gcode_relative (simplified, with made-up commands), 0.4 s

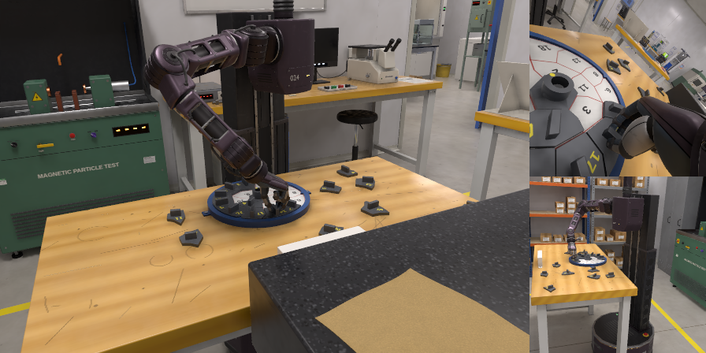R 297 -299 35, 1 2 -100, 32 95 3, 7, tips 12 29 104, 20 48 105, 5 48 105, -9 36 47, -18 35 42. Base. Camera 983 -960 497, -69 63 -36, 68 73 -3

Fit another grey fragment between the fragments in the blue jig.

G91 G1 X0.0 Y0.0 Z0.0 A0.0 B0.0 C0.0 S14.7
M100 (thumb) -0.1 -5.0 0.6
M100 (index) 0.1 5.1 0.3
M100 (middle) 0.1 5.8 0.5
M100 (ring) 0.3 -0.6 1.1
M100 (little) -0.2 -0.5 1.0
